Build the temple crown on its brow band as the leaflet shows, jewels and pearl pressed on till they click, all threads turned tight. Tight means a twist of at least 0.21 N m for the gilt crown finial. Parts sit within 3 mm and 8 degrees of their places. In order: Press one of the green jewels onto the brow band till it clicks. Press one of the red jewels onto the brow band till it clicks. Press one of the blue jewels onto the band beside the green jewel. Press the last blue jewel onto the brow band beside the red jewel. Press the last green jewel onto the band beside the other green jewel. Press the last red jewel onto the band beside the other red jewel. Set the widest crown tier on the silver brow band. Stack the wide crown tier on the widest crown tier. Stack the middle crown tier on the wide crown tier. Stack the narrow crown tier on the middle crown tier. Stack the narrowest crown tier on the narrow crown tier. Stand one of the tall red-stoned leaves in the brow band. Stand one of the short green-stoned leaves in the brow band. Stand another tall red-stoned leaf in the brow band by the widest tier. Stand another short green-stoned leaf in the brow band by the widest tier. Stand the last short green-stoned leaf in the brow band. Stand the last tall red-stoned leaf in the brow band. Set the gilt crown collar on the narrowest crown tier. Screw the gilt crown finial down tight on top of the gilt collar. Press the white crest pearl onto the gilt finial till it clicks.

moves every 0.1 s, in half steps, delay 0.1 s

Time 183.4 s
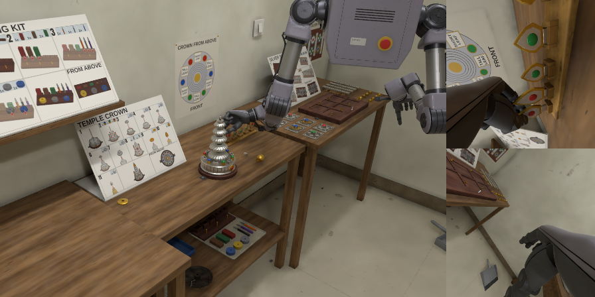C527 R710671699539592507543475587096t515488623i526605624m505606625r484606622l460602603e691632592 L509698692439541432576502435000t515461624i521446625m505446625r489460562l473462556e559642638

L543440441501500503500m500505498r500500497l500500498
L553456411502500505500r500499497l500499498
L551470393502500505500
L540478381r500499498l500499498
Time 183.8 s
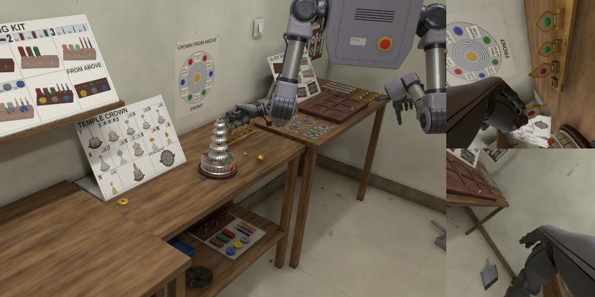C527 R710671699539592507543475587096t515488623i526605624m505606625r484606622l460602603e691632592 L516688682439541433575504434000t515461624i521446625m505446625r489460559l473462554e562638623

L529482376501500503500
L514482371500500504500r500499498l500499498
L503484373502500505500
L488486378
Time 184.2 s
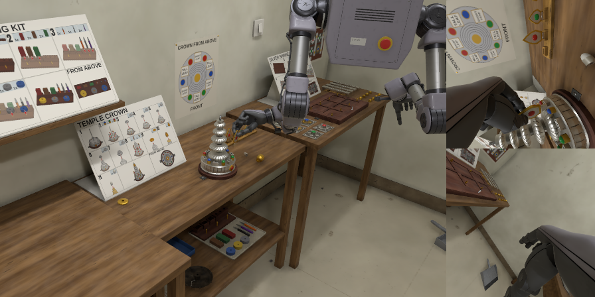C527 R710671699539592507543475587096t515488623i526605624m505606625r484606622l460602603e691632592 L523683653437540434575507434000t515461624i521446625m505446625r488458557l472461551e568627600

L479492385503500503500
L475508414
L477522442500500504500
L486520474
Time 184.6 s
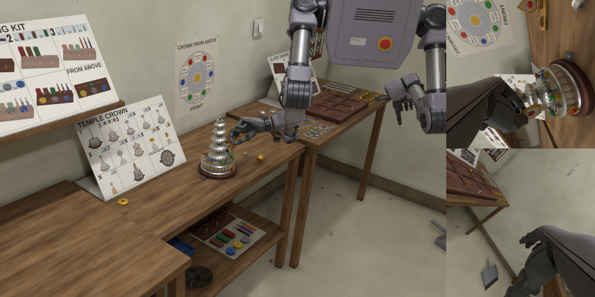C527 R709671699539592507543476587096t515488623i526605624m505606625r484606622l460602603e691632592 L519683632436540434574510434000t515461624i521446625m505446625r488458556l472460551e566613585

L495508490
hold
hold
hold
hold
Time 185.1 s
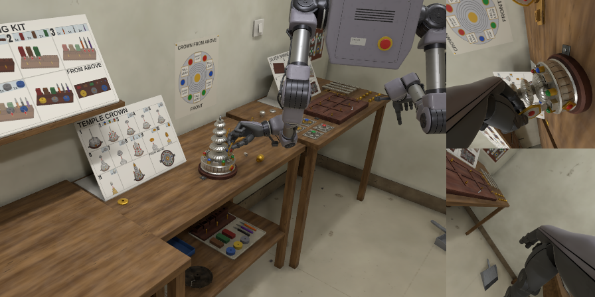C527 R710671699539592507543475587096t515488623i526605624m505606625r484606622l460602603e691632592 L517685629436540434574511434000t515461624i521446625m505446625r488458556l472460551e565613585

L502500501
hold
L502500501
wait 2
L500500500500502500500
L500502500496506499500
L500506500494510498500
L500506500
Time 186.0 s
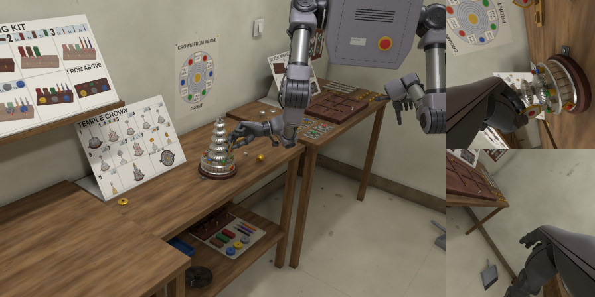C527 R710671699539592507543475587096t515488623i526605624m505606625r484606622l460602603e691632592 L518685630435539435573510432000t515461624i521446625m505446625r488458556l472460551e565612585

L500506500
L500506500
L500508500
L500510500499500497500
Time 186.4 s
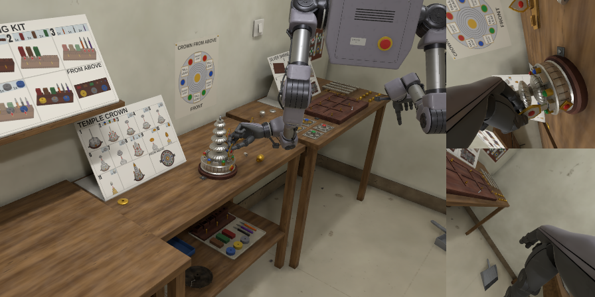C527 R710671699539592507543475587096t515488623i526605624m505606625r484606622l460602603e691632592 L518686630433539437571509430000t515461624i521446625m505446625r488458556l472460551e565612585

L499510502498500495500
L497510503496500494500
L496508505494500493500
L497508503496500494500
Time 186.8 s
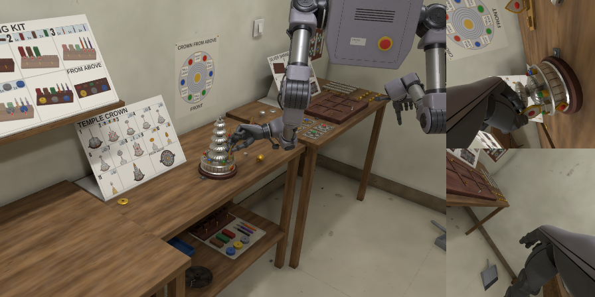C527 R710671699539592507543475587096t515488623i526605624m505606625r484606622l460602603e691632592 L517688630434539436571506430000t515461624i521446625m505446625r488458556l472460551e565613585

L497508501498500495500
L497506501
L499502502
hold
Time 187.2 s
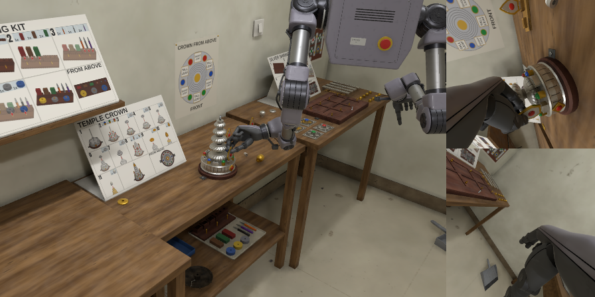C527 R710671699539592507543475587096t515488623i526605624m505606625r484606622l460602603e691632592 L517690630435540435571501430000t515461624i521446625m505446625r488458556l472460551e564614586

hold
Lt501495498i500503499m500502499
Lt499500500i500501500m500500501
Lt500501500i500499500m500499500
hold
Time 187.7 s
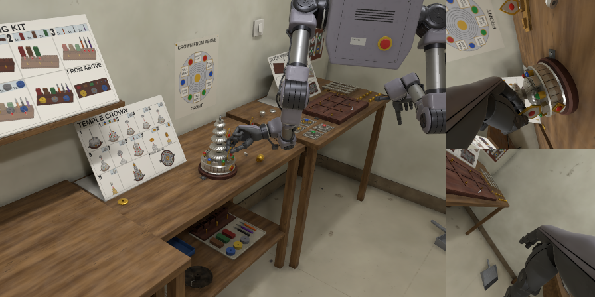C527 R710671699539592507543475587096t515488623i526605624m505606625r484606622l460602603e691632592 L517690630435540435571501430001t515462624i521445626m505446626r488458556l472460551e564614586

Lt500501500i500499500m500499500
Li500498500m500498500
Lt500505500i500495500m500495500
Lt500507500i501492500m500492500r500501505l500501504
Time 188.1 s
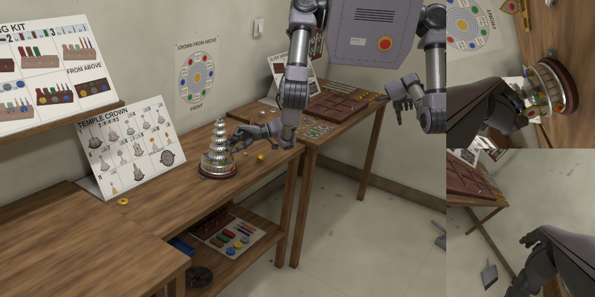C527 R710671699539592507543475587096t515488623i526605624m505606625r484606622l460602603e691632592 L517690630435540435571501430004t515463625i521444626m505444626r488458556l472460551e564614586

Li501494500m500493500l501502505
Li500495500r500500506l501502506
Li500495501r500501505l500501505
Li500495501m500498500r500501505
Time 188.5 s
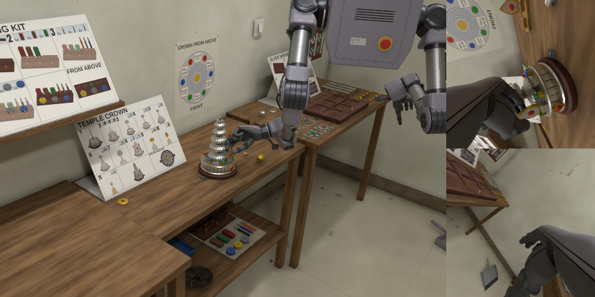C527 R710671699539592507543475587096t515488623i526605624m505606625r484606622l460602603e691632592 L517690630435540435571501430016t515470625i522440625m505438625r488459561l473462556e564614586

L498500499i501494501
L500500500
L508496507i501494501
L521490523m500499500
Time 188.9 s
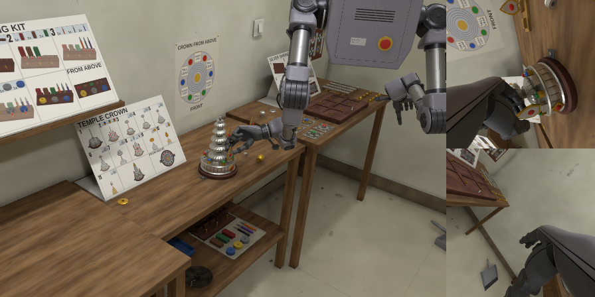C527 R710671699539592507543475587096t515488623i526605624m505606625r484606622l460602603e691632592 L517690630435540435571501430017t515470625i522438625m505436625r489460566l473462559e564614586

L530488550i500496500m500501500
L534490579503498497500i500501500m500501500
L524494601506498496500i500503500
L511500613506498496500
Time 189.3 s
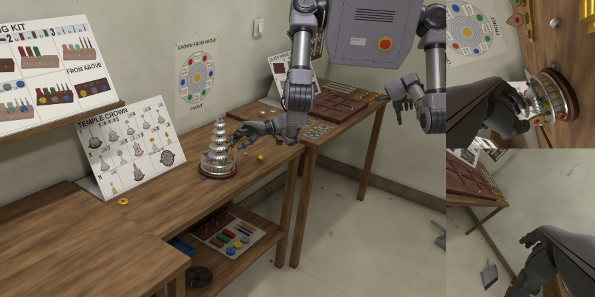C527 R710671699539592507543475587096t515488623i526605624m505606625r484606622l460602603e691632592 L523688640436541435572501430020t515470625i522433626m505436625r489460566l473462559e569618590

L503504618505498498500
L498504621503498497500
L498506619503498497500
L496506620504498495500
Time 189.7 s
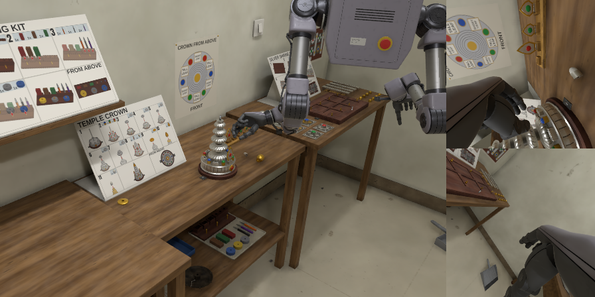C527 R710671699539592507543475587096t515488623i526605624m505606625r484606622l460602603e691632592 L524688664438545436573502431018t515470625i522436626m505437625r489460566l473462559e569631605

L498506621506498496500
L496504618505500498500
L497508616506500496500
L498514613506498496500
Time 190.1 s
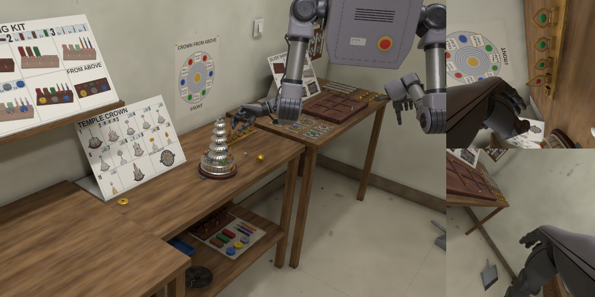C527 R709671699539592507543475587096t515488623i526605624m505606625r484606622l460602603e691632592 L524690689440548436574502433018t515470625i522436626m505437625r489460566l473462559e568640627

L499524594506498496500
L500534564
L501532532503500497500
L500518511
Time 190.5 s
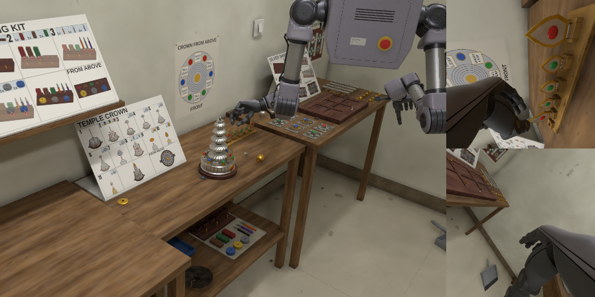C527 R710671699539592507543475587096t515488623i526605624m505606625r484606622l460602603e691632592 L523695709442551437575503434018t515470625i522436626m505437625r489460566l473462559e568644646

L501504503
hold
hold
L500512500
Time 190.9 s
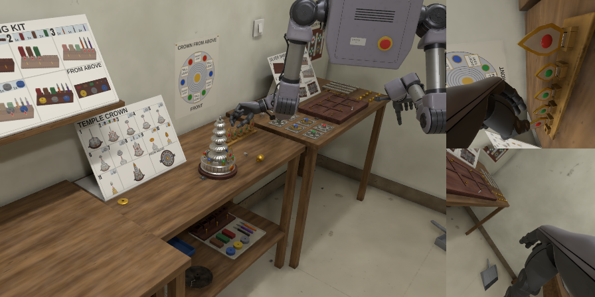C527 R710671699539592507543475587096t515488623i526605624m505606625r484606622l460602603e691632592 L524697710443553437575503434018t515470625i522436626m505437625r489460566l473462559e568644648

L500526500
L500532500500498500500
L500528500
L500524500
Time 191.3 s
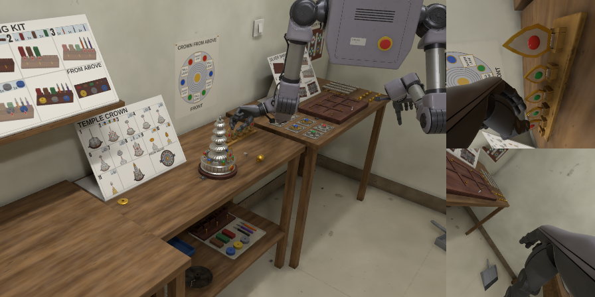C527 R710671699539592507543475587096t515488623i526605624m505606625r484606622l460602603e691632592 L524702710443552437575503434018t515470625i522436626m505437625r489460566l473462559e569644650

L500520500
L500514500
L500510500
hold
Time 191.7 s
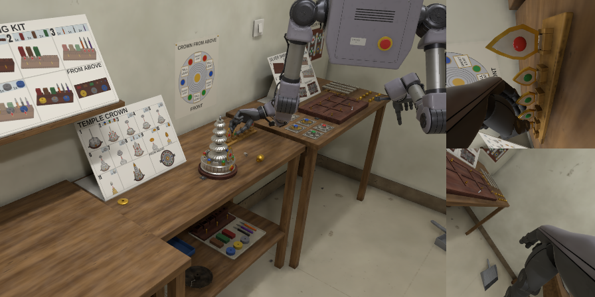C527 R710671699539592507543475587096t515488623i526605624m505606625r484606622l460602603e691632592 L524706710443553437575503434018t515470625i522436626m505437625r489460566l473462559e570644652

hold
hold
Lt500495500i500505500m500504500
Lt500494500i499507500m500505500
Lt500494500m500505500
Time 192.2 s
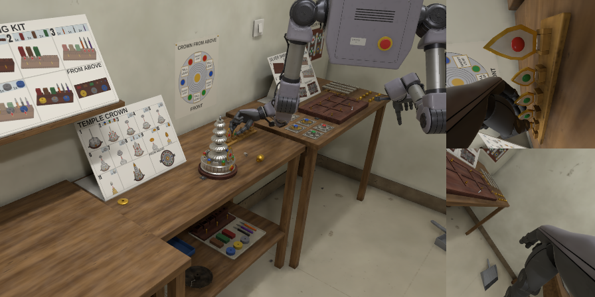C527 R710671699539592507543475587096t515488623i526605624m505606625r484606622l460602603e691632592 L524706710443553437575503434014t515468625i522438626m505438625r489460566l473462559e570644652

Lt500494500i499507500m500505500
Lt500494500i499507500m500505500
Lt500494500m500505500
L500488500t500498500m500506500
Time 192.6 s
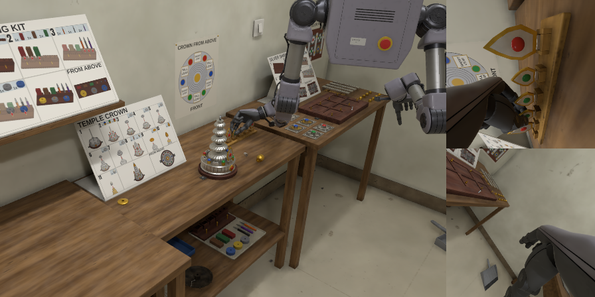C527 R710671699539592507543475587096t515488623i526605624m505606625r484606622l460602603e691632592 L524706710443553437575503434002t514462625i521446627m505444626r489460566l473462559e570644652

L500464500t501493498i500505498m500502499
L479446499507492494500t502488495i499507497m500503497r500500498l500500498
L445440499515478482500t502485495i499507497m500503497r500500497
L419444493519466473500t502487495l500500497
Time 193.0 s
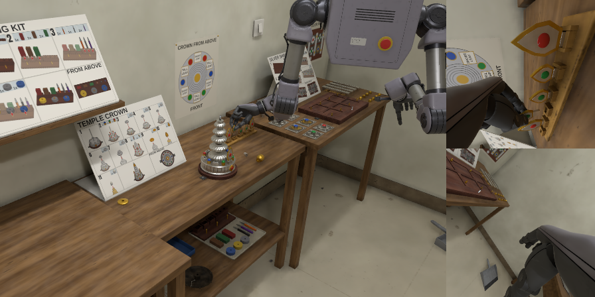C527 R710671699539592507543475587096t515488623i526605624m505606625r484606622l460602603e691632592 L521698710448557437578502438000t514461625i521447626m505446625r489460565l473462558e567644649

L414454485520460465500i499508497r500500497
L419468459513454464500t502488496r500500497l500500498
L426482430504450467500
L431492410496452471500r500500497l500500498
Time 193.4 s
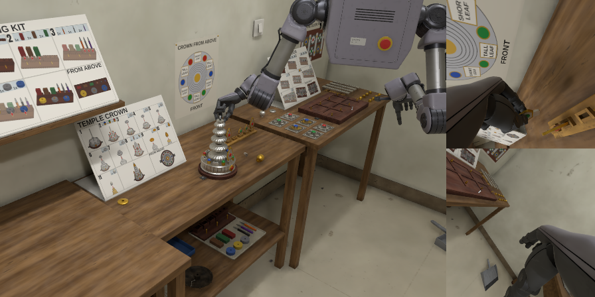C527 R709671699539592507543475587096t515488623i526605624m505606625r484606622l460602603e691632592 L505691704483573434592488463000t514461625i521447626m505445625r489460561l473462555e543638647

L434494403493458474500
L443490406493462474500r500499497l500499498
L459486416493462472500
L465496427487454482500
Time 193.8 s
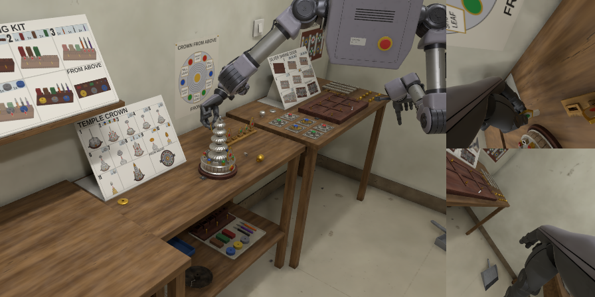C527 R709671699539592507543476587096t515488623i526605624m505606625r484606622l460602603e691632592 L495690686513571431595471488000t514461625i521447626m505445625r488460558l473462554e515619639

L459518444480450501500r500499499l500499498
L463536439474452507500
L470534414473458498500
L469508399480462490500r500499499l500499499
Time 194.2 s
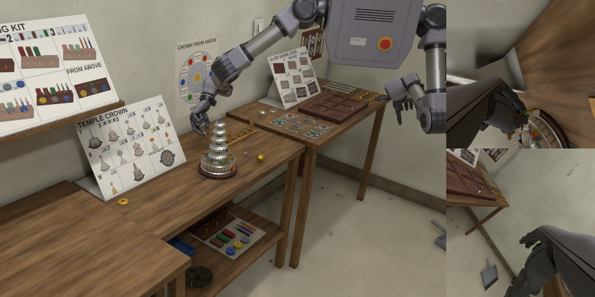C527 R710671699539592507543475587096t515488623i526605624m505606625r484606622l460602603e691632592 L488693670542559432590467528000t514461625i521447626m505445625r488458557l472461551e507611641

L470468408493462489500
L482446423496460500500
L502448437490458520500
L518464441485458535500
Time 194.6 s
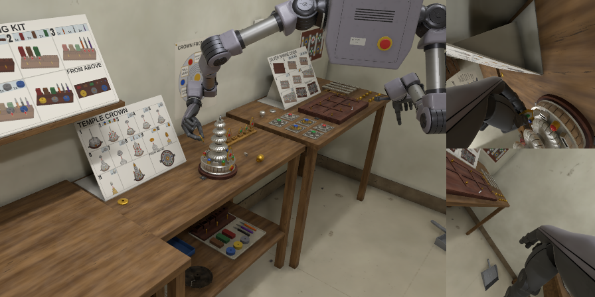C527 R709671699539592507543476587096t515488623i526605624m505606625r484606622l460602603e691632592 L484686652562554442578468554000t514461625i521447626m505445625r488457556l472460551e497594640

L516480440481462544500
L513494432479462544500
L515506420478458537500
L526512418481452516500
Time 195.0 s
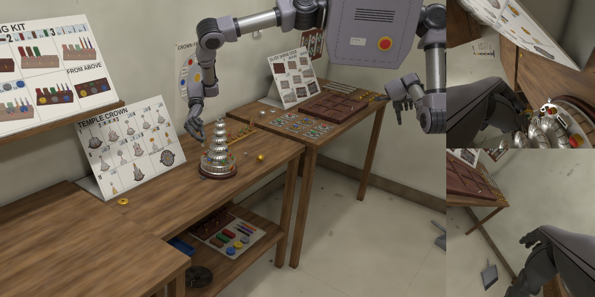C527 R709671699539592507543475587096t515488623i526605624m505606625r484606622l460602603e691632592 L488684639559565453563499577000t514461625i521447626m505445625r488457556l472460551e492580642

L539514425488448493500
L546518440498448478500
L546524462508452473500
L537522480508464478500
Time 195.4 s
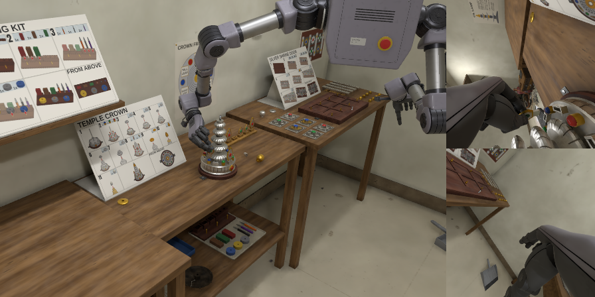C527 R709671699539592507543475587096t515488623i526605624m505606625r484606622l460602603e691632592 L497687625577558474531502595000t514461625i521447626m505445625r488457556l472460551e494585634

L517510494504484489500
hold
hold
L500500500
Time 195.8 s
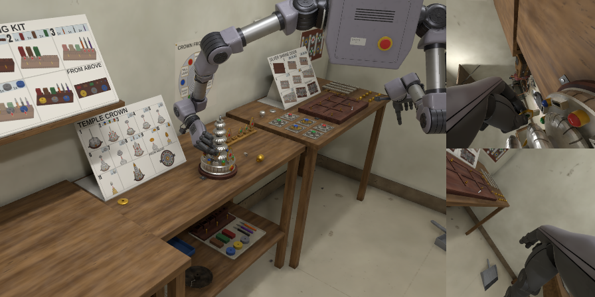C527 R709671699539592507543475587096t515488623i526605624m505606625r484606622l460602603e691632592 L500689624584553485520497598000t514461625i521447626m505445625r488457556l472460551e497589630

hold
hold
L499502497496500500500
L500506496492500499500
L501508498
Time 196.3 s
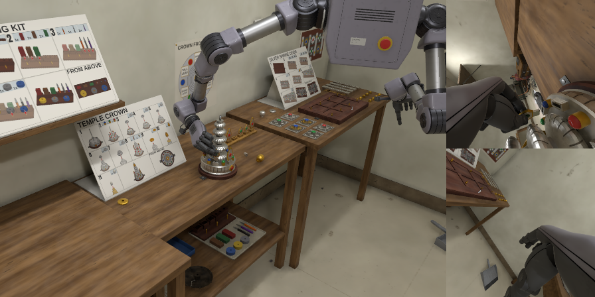C527 R709671699539592507543475587096t515488623i526605624m505606625r484606622l460602603e691632592 L500689624583553484520499598000t514461625i521447626m505445625r488457556l472460551e497590630

L500506500
L500506500
L500508500
L500510500
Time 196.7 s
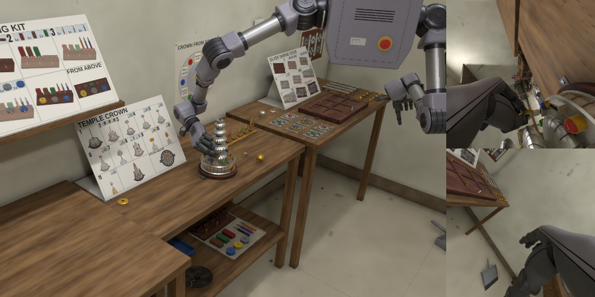C527 R709671699539592507543475587096t515488623i526605624m505606625r484606622l460602603e691632592 L500691623584552483520500598000t514461625i521447626m505445625r488457556l472460551e499594629

L500510500
L500510500
L500510500
L500510500
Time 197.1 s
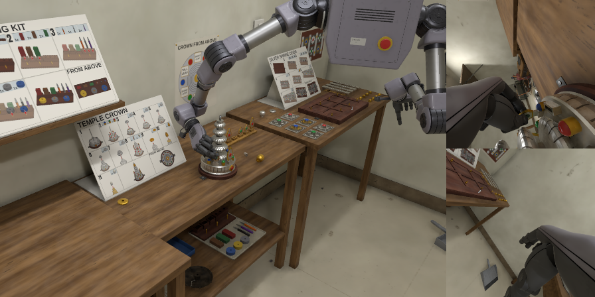C527 R710671699539592507543475587096t515488623i526605624m505606625r484606622l460602603e691632592 L500693623584552483520500598000t514461625i521447626m505445625r488457556l472460551e501597629

L502510501
L500508500
hold
L500500500
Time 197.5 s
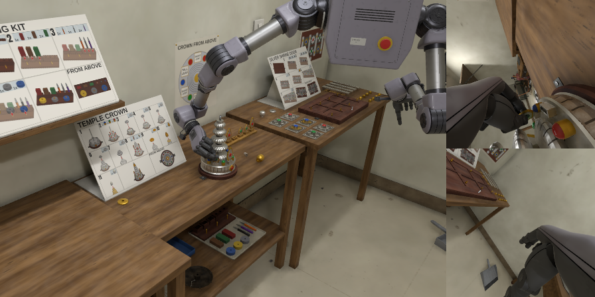C527 R710671699539592507543475587096t515488623i526605624m505606625r484606622l460602603e691632592 L500695623584552483520500598000t514461625i521447626m505445625r488457556l472460551e502600629

hold
Lt501491497i500505498
Lt500497499i500502499m500501499
Lt500501500i500499500m500499500
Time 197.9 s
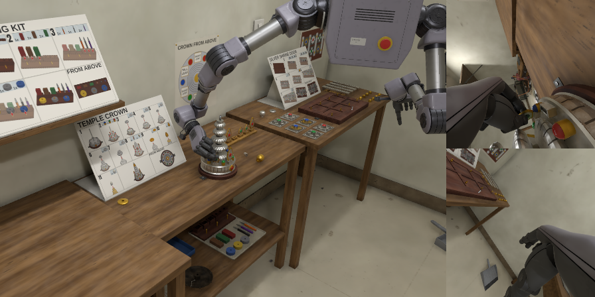C527 R710671699539592507543475587096t515488623i526605624m505606625r484606622l460602603e691632592 L500695623584552483520500598000t514461625i521447626m505445625r488457556l472460551e502600629

hold
Lt500501500i500499500m500499500
Lt500501500i500499500m500499500
Lt500503500i500497500m500497500
Lt501506500i501493500m500494500r500501503l500501502
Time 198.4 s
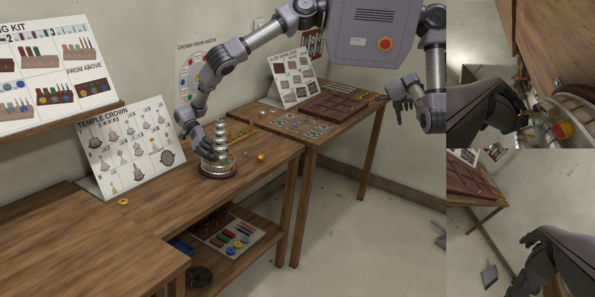C527 R710671699539592507543475587096t515488623i526605624m505606625r484606622l460602603e691632592 L500695623584552483520500598004t514463625i521445626m505443625r488457556l472460551e502600629

Lt501509499i501492499m500492500r500501505l500501504
Lt501509499m500495500r500501505l500501504
Lm500498500r500501506l500501505
Lt499507500r500501505l500501504
